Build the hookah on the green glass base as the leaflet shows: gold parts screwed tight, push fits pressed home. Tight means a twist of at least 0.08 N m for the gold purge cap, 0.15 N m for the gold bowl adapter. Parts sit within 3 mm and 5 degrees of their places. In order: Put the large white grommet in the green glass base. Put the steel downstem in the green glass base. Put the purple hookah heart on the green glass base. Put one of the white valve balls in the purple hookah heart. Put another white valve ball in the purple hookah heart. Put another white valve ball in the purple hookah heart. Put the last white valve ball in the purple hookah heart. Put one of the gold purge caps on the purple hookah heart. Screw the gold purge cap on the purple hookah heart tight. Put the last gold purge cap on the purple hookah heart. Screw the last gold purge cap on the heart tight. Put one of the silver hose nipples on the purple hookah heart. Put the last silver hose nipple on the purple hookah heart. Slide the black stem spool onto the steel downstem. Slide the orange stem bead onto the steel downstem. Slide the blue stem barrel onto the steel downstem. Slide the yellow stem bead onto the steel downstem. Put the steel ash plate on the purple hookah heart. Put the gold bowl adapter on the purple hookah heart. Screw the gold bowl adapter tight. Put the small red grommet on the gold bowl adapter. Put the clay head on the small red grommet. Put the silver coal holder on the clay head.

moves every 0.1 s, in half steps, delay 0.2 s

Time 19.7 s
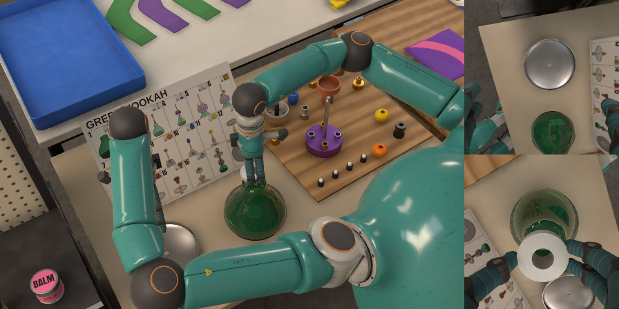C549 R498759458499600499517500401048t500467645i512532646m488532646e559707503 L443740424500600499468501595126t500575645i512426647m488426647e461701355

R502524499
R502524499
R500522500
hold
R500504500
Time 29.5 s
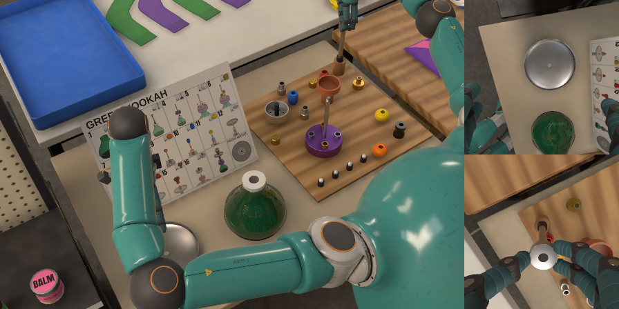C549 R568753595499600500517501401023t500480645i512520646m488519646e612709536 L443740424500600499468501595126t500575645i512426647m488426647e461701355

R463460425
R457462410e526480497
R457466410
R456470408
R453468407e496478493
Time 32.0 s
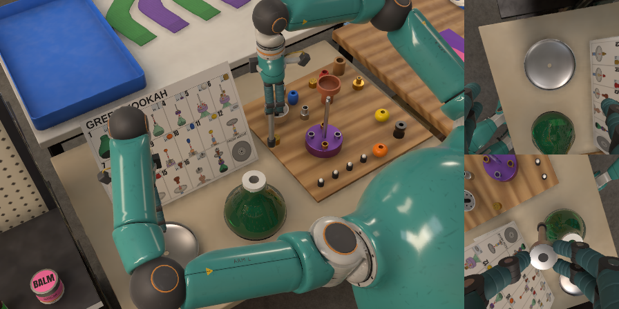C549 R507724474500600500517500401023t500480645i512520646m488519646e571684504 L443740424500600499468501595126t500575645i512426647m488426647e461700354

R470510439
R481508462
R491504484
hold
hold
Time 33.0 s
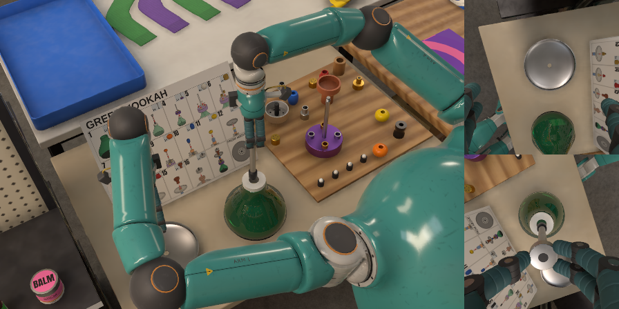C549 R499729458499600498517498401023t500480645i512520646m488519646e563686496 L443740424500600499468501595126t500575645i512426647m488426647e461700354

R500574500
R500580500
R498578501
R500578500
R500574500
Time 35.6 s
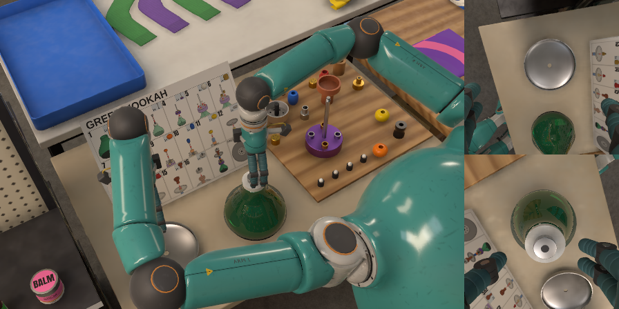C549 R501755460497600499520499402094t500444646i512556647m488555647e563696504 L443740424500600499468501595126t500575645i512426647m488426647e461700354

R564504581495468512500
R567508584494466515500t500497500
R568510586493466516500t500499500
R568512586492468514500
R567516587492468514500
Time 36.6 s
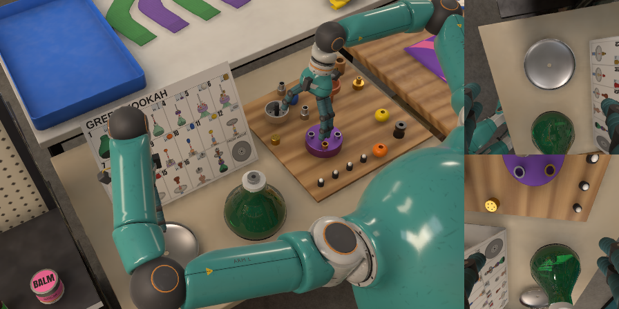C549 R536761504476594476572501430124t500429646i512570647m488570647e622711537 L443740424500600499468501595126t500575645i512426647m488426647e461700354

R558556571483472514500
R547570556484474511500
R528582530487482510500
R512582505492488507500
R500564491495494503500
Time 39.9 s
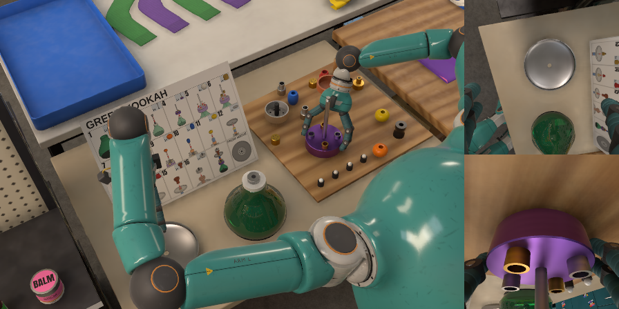C549 R549798518474584453588501452100t500440646i512556647m488557647e637732537 L443740424500600499468501595126t500575645i512426647m488426647e461700354

Rt500531500i500477501m500476501
R500496500t500534499i500473500m500474500
R500478500t500535498i500472499m500472499
R496456497500502500500e503474501
R487438484500508500500e503466501
R476430470500516500500e498466501
R466426455500524500500
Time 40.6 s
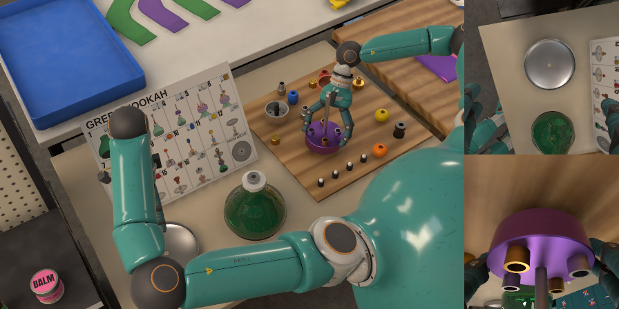C549 R548791516473585454586500449098t500441646i512555647m488556647e638728537 L443740424500600499468501595126t500575645i512426647m488426647e461700354

R458424445500530500500
R453426439498532501500
R450430434498532501500
R449434432500532500500
R448436431500532500500
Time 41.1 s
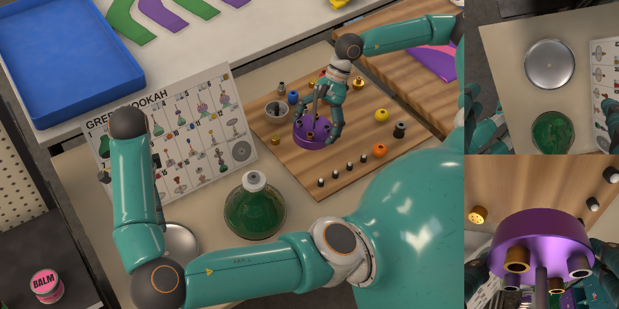C549 R536772502462585463570500428098t500441646i512556647m488556647e633719537 L443740424500600499468501595126t500575645i512426647m488426647e461701355

R447440429498530501500
R445444430498530501500e423458490
R443448426498532501500e412454482
R441454423500532500500e405458477
R438466422500530500500e396460466
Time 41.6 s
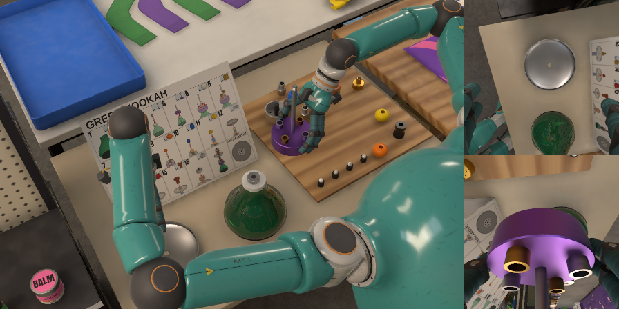C549 R521756483452584475546500411098t500441646i512556647m488556647e613709536 L443740424500600499468501595126t500575645i512426647m488426647e461700354

R435472420498530501500e394464458
R438488422498528501500e400472453
R441500427498524501500e406478447
R455506445500518500500
R472508463501510502500
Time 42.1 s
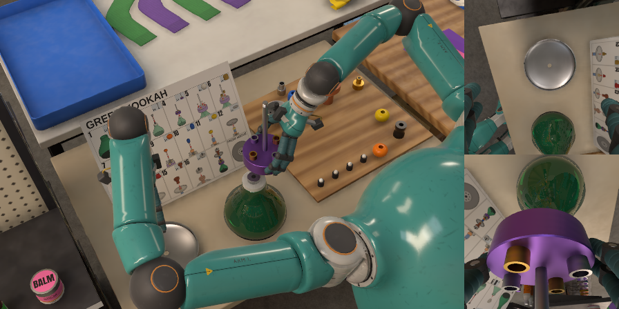C549 R504751462448585488522499402098t500441646i512556647m488556647e585701524 L443740424500600499468501595126t500575645i512426647m488426647e461700354

R488506482501504502500
hold
hold
R501496502
R501498502
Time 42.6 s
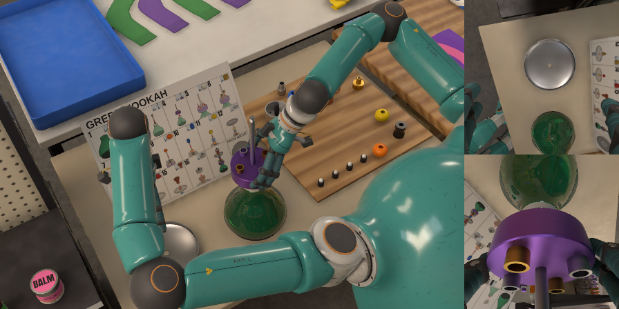C549 R500753457447584491517500401098t500441646i512556647m488556647e579700520 L443740424500600499468501595126t500575645i512426647m488426647e461700354

R501510502499500498500
R503522501
R502526499501500497500
R502522499
R500512500
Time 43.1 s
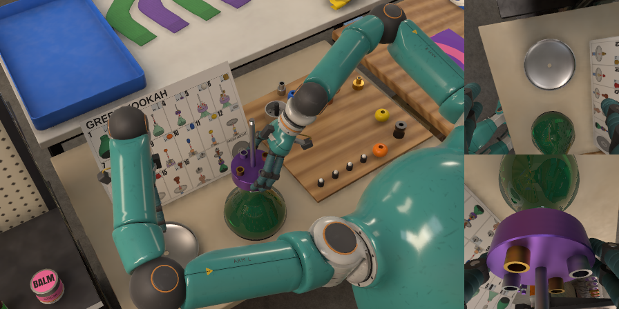C549 R500758457449585490517499402098t500441646i512556647m488556647e578702520 L443740424500600499468501595126t500575645i512426647m488426647e461700354

hold
hold
R500510500
R500520500
R502516499
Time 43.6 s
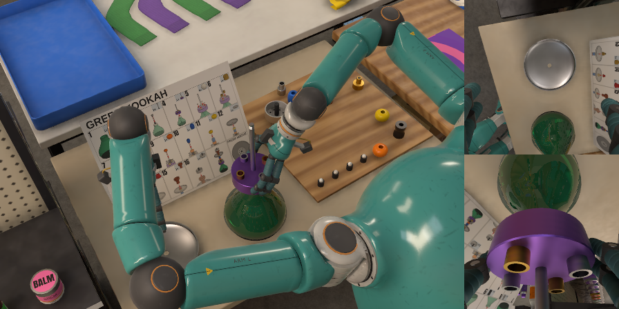C549 R500760457449585491517499401098t500441646i512556647m488556647e577704521 L443740424500600499468501595126t500575645i512426647m488426647e461700354

hold
hold
R500498500
hold
R500504500
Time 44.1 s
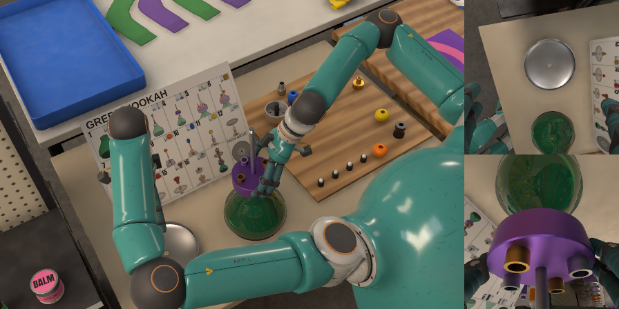C549 R500762457449585490517499401098t500441646i512556647m488556647e577705521 L443740424500600499468501595126t500575645i512426647m488426647e461700354

R500510500
R500516500
R501524502
R501530502e495512498
R501534502e495512498
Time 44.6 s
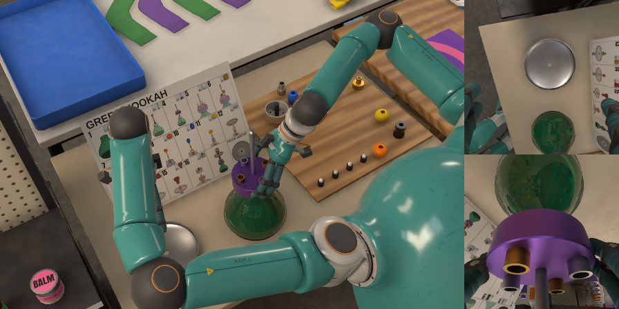C549 R500763457447584490517500402098t500441646i512556646m488556647e577706521 L443740424499600499468501595126t500575645i512426647m488426647e461700354

Re496512500
R499532503
hold
hold
R501516502
R501500502
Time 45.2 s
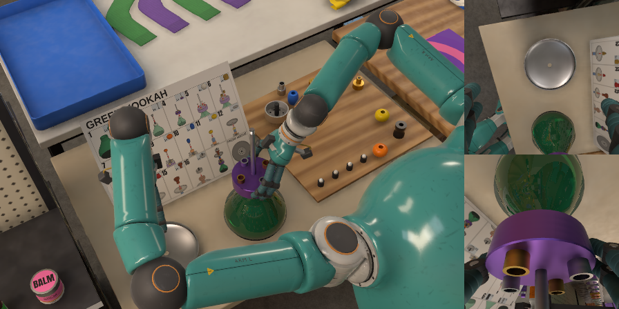C549 R500763457447584490517500402098t500441645i512556646m488556647e577706521 L443740424499600499468501595126t500575645i512426647m488426647e461700354

R498496501
R498492501
hold
hold
R498498501t500526500i500480500m500480500
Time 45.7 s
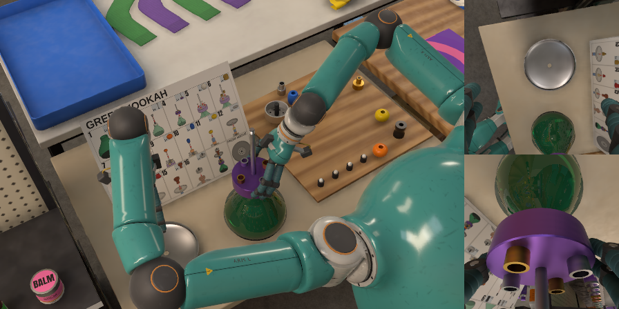C549 R500763457449585491517499401098t500441646i512556646m488556647e577706521 L443740424500600499468501595126t500575645i512426647m488426647e461700354

R500500500t500509501i500493501m500493501
Rt500499500i500501500m500501500
Rt500498500i500502500m500502500
Rt500497500i500503500m500503500
Rt500496500i500504500m500504500
Rt500490500i500511500m500511500
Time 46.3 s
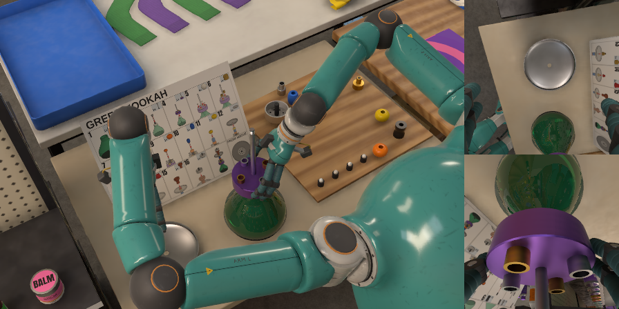C549 R500763457448585490517499401104t500438645i512558646m488559647e577706521 L443740424500600499468501595126t500575645i512426647m488426647e461700354

R501502502i500511500
Rt500495500i500507500
R500502500
R500498500t500505500i500496500m500496500
R500478500t500515500i500487500m500488500
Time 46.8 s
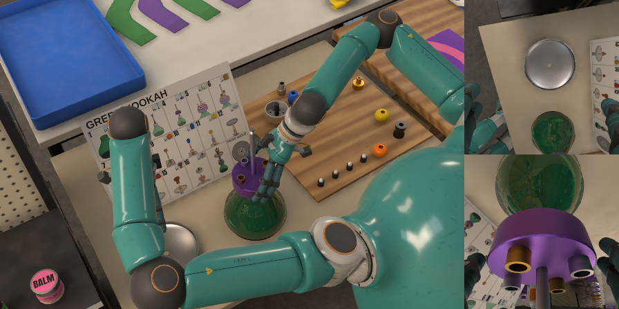C549 R500763457449585490517499401125t500429645i512570646m488570646e577706521 L443740424500600499468501595126t500575645i512426647m488426647e461700354

R502454499t500513500m500488500
R512446500501500497500i500488500m500488500e514460497
R528450505501498493500t500504500i500488500m500488500
R555470513503494485500t500504500i500488500m500488500
R580494520505492476500t500505500i500488500m500488500
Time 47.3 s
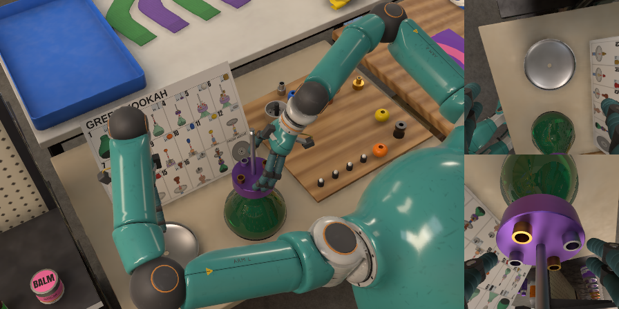C549 R503752458451586491518499402094t500443646i512553647m488554647e580699521 L443740424500600499468501595126t500575645i512426647m488426647e461700354

R587520529506492474500t500507500i500488500m500488500
R582542537507492471500t500508500i500488500m500488500
R573560541507492471500t500509500i500488500m500488500
R566570544507492471500t500509500i500488500m500488500
R559576545508494473500t500509500i500488500m500488500e522524520
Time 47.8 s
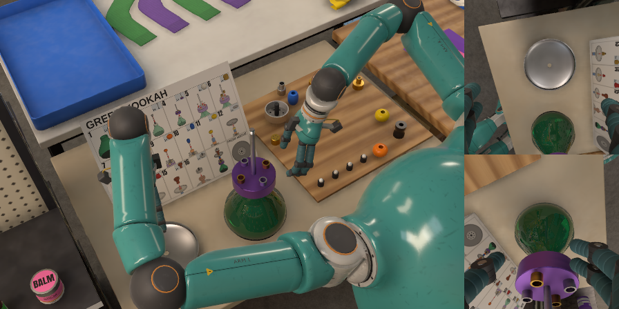C549 R526761467475597493526500403062t500454646i512533647m488534647e590700527 L443740424500600499468501595126t500575645i512426647m488426647e461700354

R552580544507496476500t500511500i500488500m500488500
R547582543506496478500t500512500i500495500m500495500
R542580538507496480500t500512500i500495500m500495500
R530562529506496485500t500512500i500497500m500496500
R520544519504496491500t500503499m500497499
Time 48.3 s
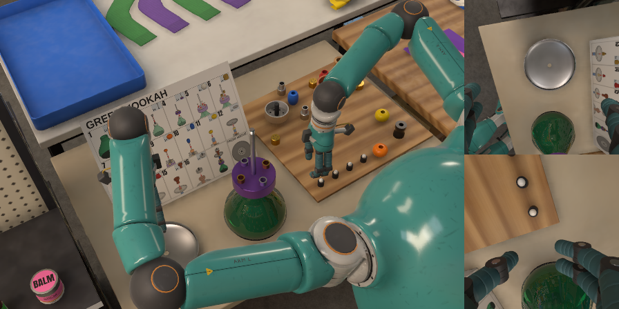C549 R539781477494600498530499405036t500469646i512522647m488522647e595709531 L443740424500600499468501595126t500575645i512426647m488426647e461700354

R510524510502498495500t500511496i500490497m500489497
R504508503501500497500t500503500i500499500m500499500
R500500500t500511497i500494498m500494498
Rt500498501i500504501m500504501
Rt500499501
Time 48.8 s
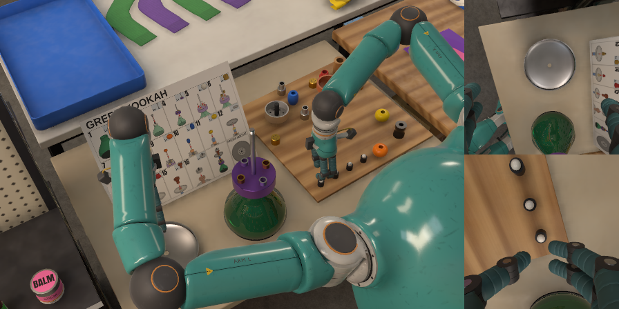C549 R542787480499600499531499405016t500482644i512515645m488515645e595712532 L443740424500600499468501595126t500575645i512426647m488426647e461700354

hold
R500510500t500500501m500502501
R500532500
R498548501
R498548501e494524501
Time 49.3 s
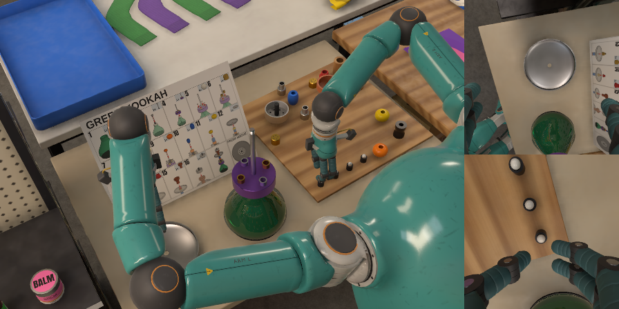C549 R542792480499600499531499405022t500480645i512519646m488519647e594714532 L443740424500600499468501595126t500575645i512426647m488426647e461700354

R500538500e492516498
R502520499
hold
hold
hold
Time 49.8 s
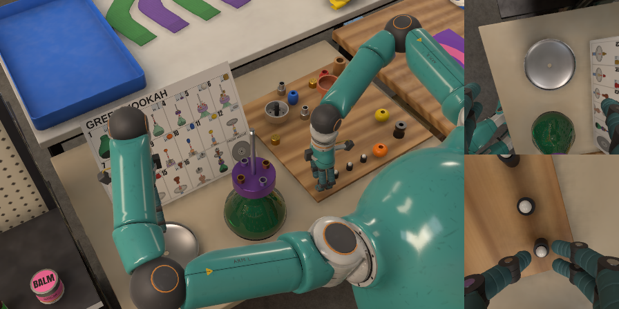C549 R542798480499600499531499405022t500480645i512519646m488519647e593718532 L443740424500600499468501595126t500575645i512426647m488426647e461700354

Rt500504500i500496500m500495500
hold
Rt500504500i500496500m500495500
Rt500504500i500496500m500495500
Rt500504500i500496500m500495500
Rt500504500i500496500m500495500
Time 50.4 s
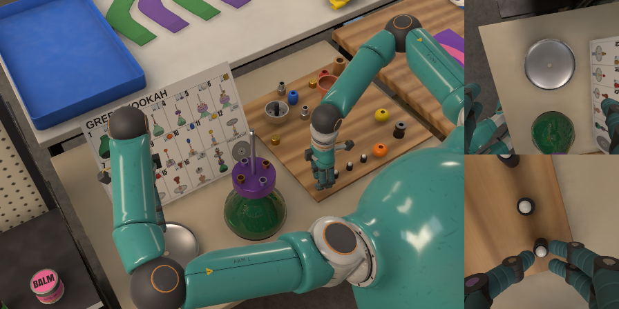C549 R542798480499600499531499405013t500485645i512515646m488514647e593718532 L443740424500600499468501595126t500575645i512426647m488426647e461700354

Rt500499500i500501500m500495500
Rt500499500i500501500m500495500
Rt500501500i500499500m500499500
Rt500505499i500496499m500498499
Rt500507498i500494498m500498498
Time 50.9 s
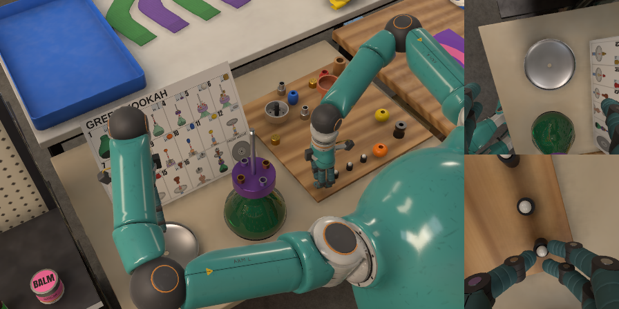C549 R542798480499600499531499405008t500486646i512514647m488507647e593718532 L443740424500600499468501595126t500575645i512426647m488426647e461700354

hold
Rm500498499
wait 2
R500500500
R500498500
R500496500i500495499
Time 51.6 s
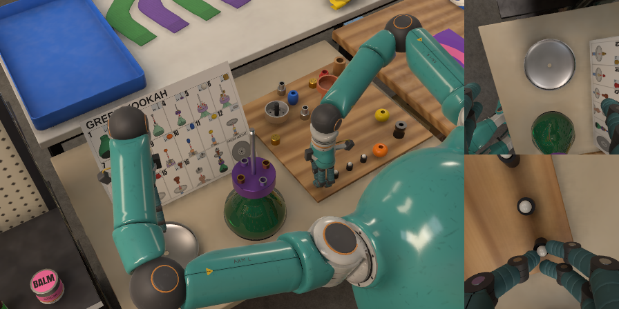C549 R542798480499600499531499405002t500490645i512512646m488504645e593718532 L443740424500600499468501595126t500575645i512426647m488426647e461700354

R500492500t500504499
R500490500m500499500
R500488500i500495498
R498484501i500494498
R498480501t500504498m500499500
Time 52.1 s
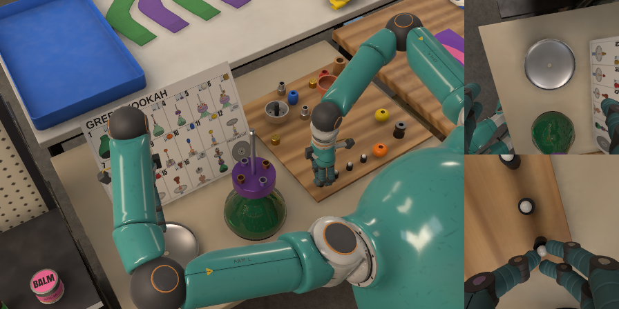C549 R542795480499600499531499405001t500490645i512512647m488504645e594717532 L443740424500600499468501595126t500575645i512426647m488426647e461700354

R500478500
R500478500
R500478500
R500480500
R500482500
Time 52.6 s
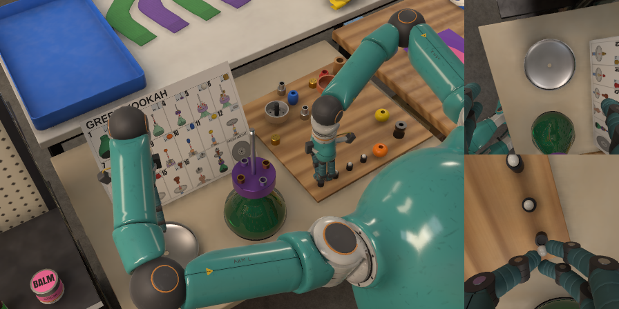C549 R542790480499600499531499405000t500491645i512512647m488503645e594714532 L443740424500600499468501595126t500575645i512426647m488426647e461700354

R500488500
R500494500
hold
hold
R494476497499500503500
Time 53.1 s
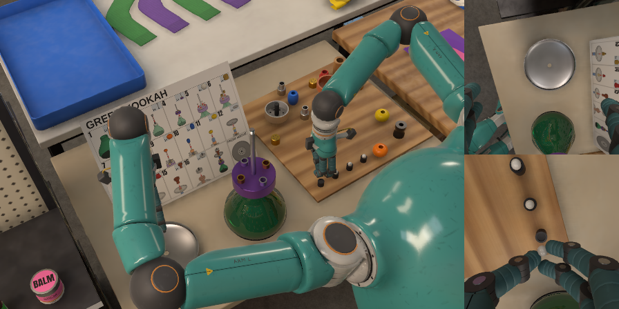C549 R542787480499600499531499405000t500491645i512512647m488503645e595712532 L443740424500600499468501595126t500575645i512426647m488426647e461700354

R485448490
R471426477498502505500
R458416466497502511500e479452479
R449416462495502512500e475452475
R444418460495502512500t500503499i500493497
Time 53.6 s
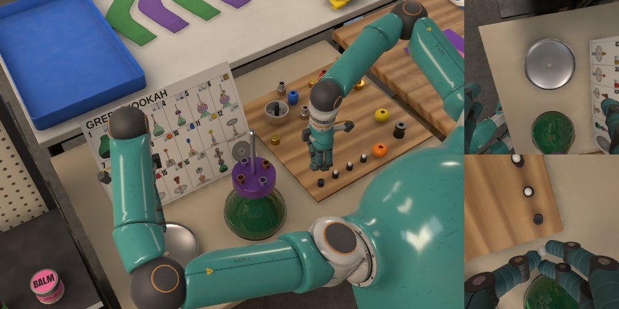C549 R536773476494600498530500405000t500491645i512512647m488503645e593704529 L443740424500600499468501595126t500575645i512426647m488426647e461700354

R437424462496502514500
R431430463496502514500
R421444466494502515500
R417460471494502515500
R432480481497502511500
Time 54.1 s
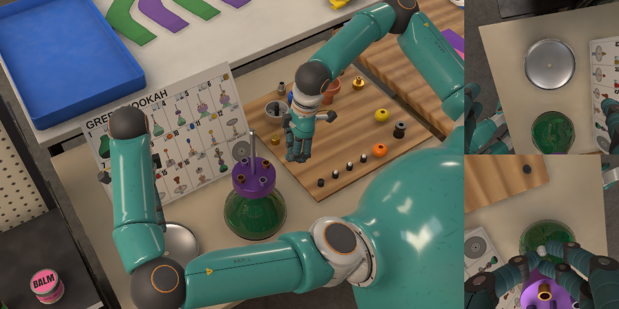C549 R518753466482598494528500404000t500490645i512512646m488503645e582696521 L443740424500600499468501595126t500575645i512426647m488426647e461700354

R450494489499502507500
R473502497
hold
hold
hold
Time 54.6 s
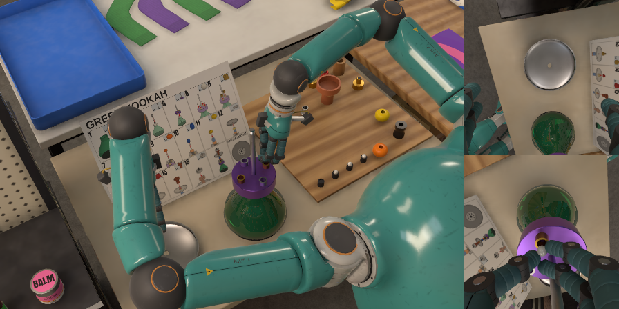C549 R506751463477597493527500404000t500490645i512512646m488503645e576696516 L443740424500600499468501595126t500575645i512426647m488426647e461700354

R496506497
R494510497
R496514497
R499514498
R500510500
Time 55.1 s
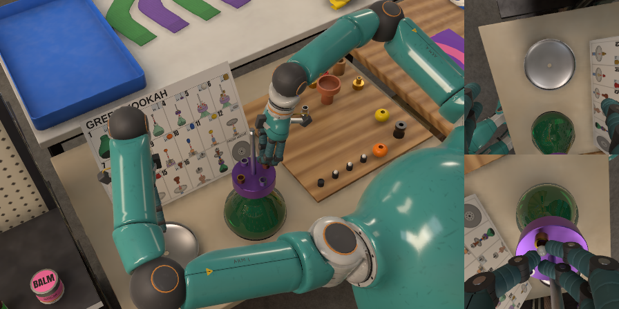C549 R505753463477597493527500404000t500490645i512512646m488503645e575697516 L443740424500600499468501595126t500575645i512426647m488426647e461700354

hold
hold
Rt500503499i500495499
R500502500t500501500i500498500
Rt500499500i500501500m500501500
Rt500498500i500502500m500503500
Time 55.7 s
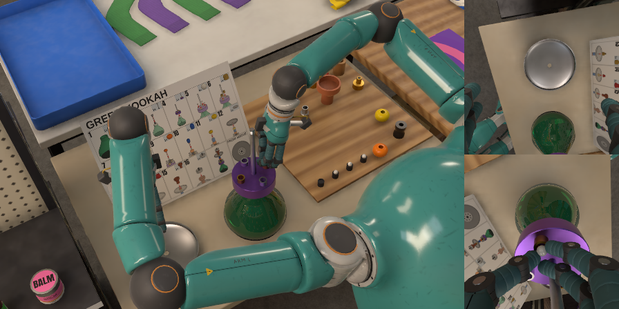C549 R505754463477597493527500404000t500490645i512512647m488503645e575698516 L443740424500600499468501595126t500575645i512426647m488426647e461700354

Rt500497500i500504500m500504500
R500502500t500496500i500505500m500505500
R500502500t500493500i500509500m500512501
Rt500494500i500505500m500512501
Ri500501500m500509501
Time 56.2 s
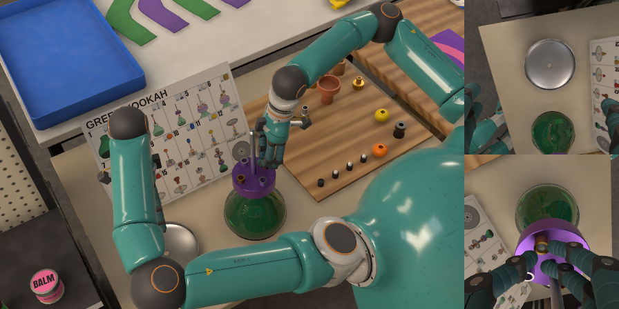C549 R505754463477597493527500404009t500486645i512516647m488507645e575698516 L443740424500600499468501595126t500575645i512426647m488426647e461700354

Rt500498500i500499500m500505501
R500496500
R505476502t500499500
R511456503
R515454506500496500500
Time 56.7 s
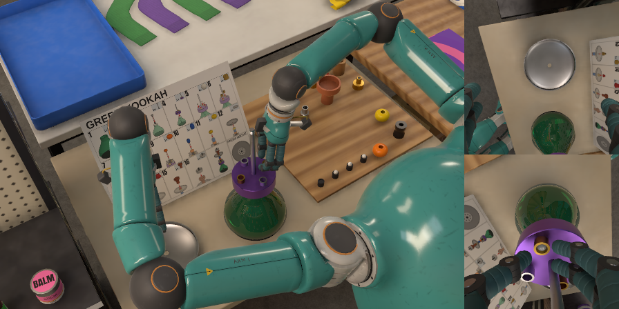C549 R506752463477597493527500404022t500480645i512519647m488518646e575697516 L443740424500600499468501595126t500575645i512426647m488426647e461700354

R520464507499492498500
R528486514501482497500
R538508520503472496500
R545524523503466494500e531512526
R546532525503464494500e531516526
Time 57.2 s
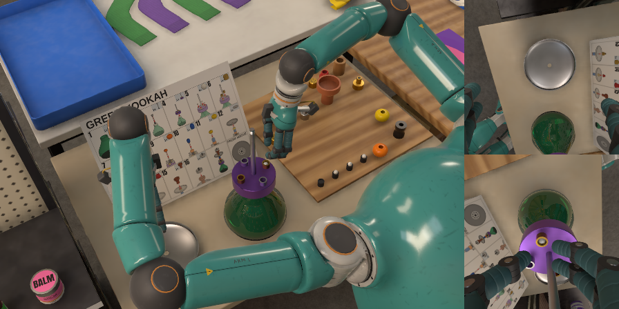C549 R511745465478597492537500407022t500480645i512519647m488518646e581695520 L443740424500600499468501595126t500575645i512426647m488426647e461700354

R546536525503464494500
R546540525505464493500
R548544524505464493500
R548546524505464493500
R549548526506464494500
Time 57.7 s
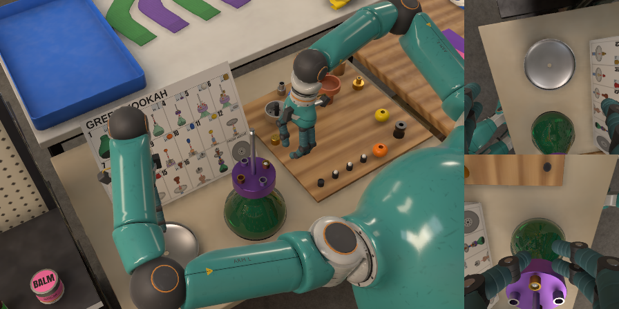C549 R524755471487599490566501425022t500480645i512519647m488518646e590701527 L443740424500600499468501595126t500575645i512426647m488426647e461700354

R549550526506464494500
R550552525507464496500
R550554525507464496500
R550556525507464496500
R549556526507464496500
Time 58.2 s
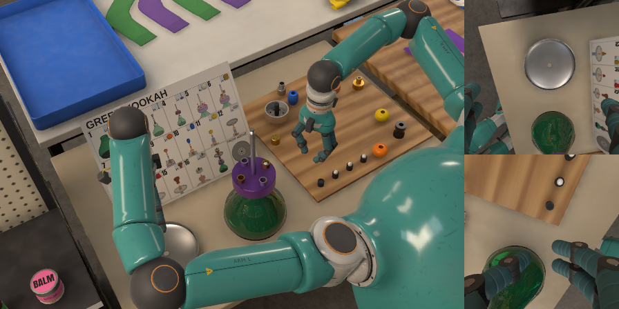C549 R538768478494600492587501451022t500480645i512519647m488518646e599709533 L443740424500600499468501595126t500575645i512426647m488426647e461700354

R548556524508464498500
R547556522508464498500
R538546518506470499500
R528536514503478498500e522512506
R516520507e510502501
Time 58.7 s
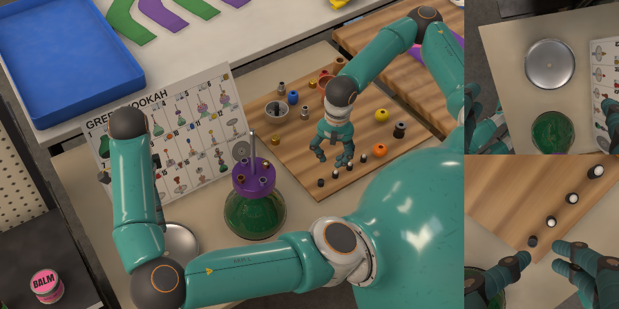C549 R552784485498600498599501485022t500480645i512519647m488518646e608717536 L443740424500600499468501595126t500575645i512426647m488426647e461700354

R504506503502498499500
hold
R500500500500500500500
R500502500
R500522500
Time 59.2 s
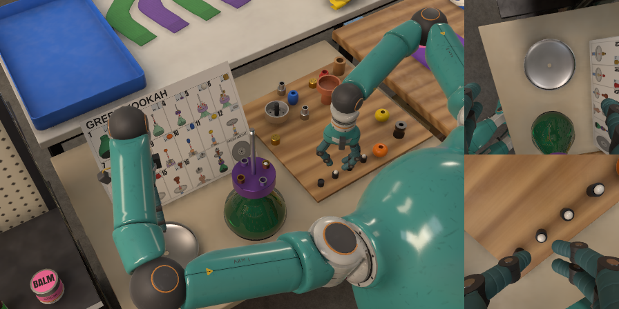C549 R554787486499600499599501490022t500480645i512519647m488518646e609717536 L443740424500600499468501595126t500575645i512426647m488426647e461700354

R500544500
R500550500
R500544500
R500528500
hold
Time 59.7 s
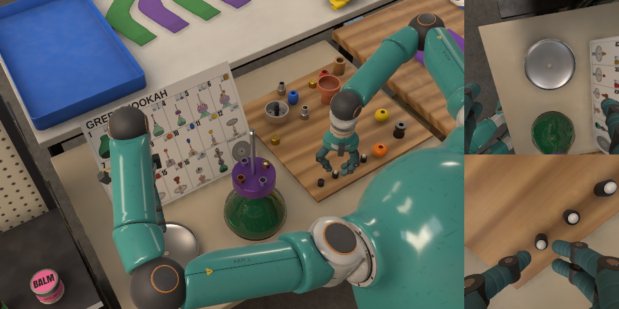C549 R554797486499600499599501490022t500480645i512519647m488519646e608724537 L443740424500600499468501595126t500575645i512426647m488426647e461700354

hold
hold
Rt500505500i500495500m500495500
hold
Rt500505500i500495500m500495500
Rt500505500i500495500m500495500
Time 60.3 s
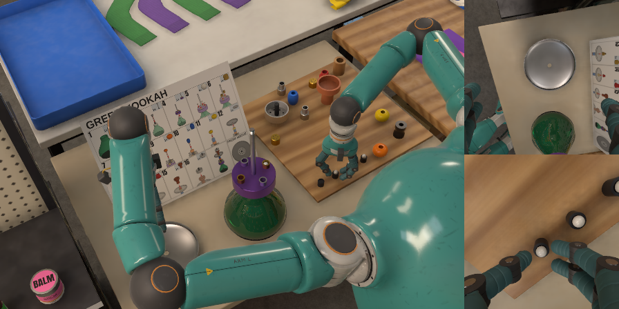C549 R554798486499600499599501490016t500483645i512516647m488516647e608725537 L443740424500600499468501595126t500575645i512426647m488426647e461700354

Rt500505500i500495500m500495500
Rt500505500i500499500m500495500
Rt500499500m500495500
Ri500500499m500495500
Rt500502499i500498499m500499500
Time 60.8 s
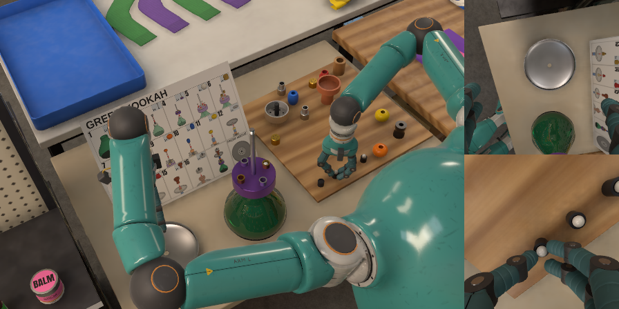C549 R554798486499600499599501490008t500487646i512514647m488508647e608725537 L443740424500600499468501595126t500575645i512426647m488426647e461700354

Rt500507498i500496499m500499499
Rt500508497i500495498m500498498
hold
Ri500494498
Rt500503499
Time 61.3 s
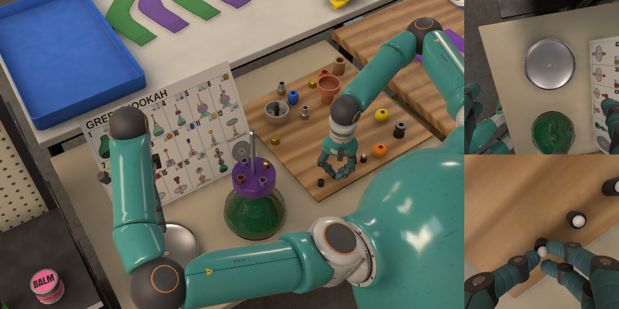C549 R554798486499600499599501490002t500491644i512513646m488505645e608725537 L443740424500600499468501595126t500575645i512426647m488426647e461700354

hold
R500498500
hold
R500496500
R500492500
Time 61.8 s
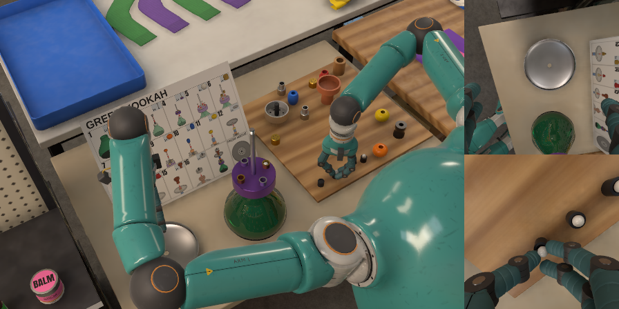C549 R554797486499600499599501490002t500490645i512512646m488505645e608724537 L443740424500600499468501595126t500575645i512426647m488426647e461700354

R500490500
R498488501
R500484500
R500480500
R500478500
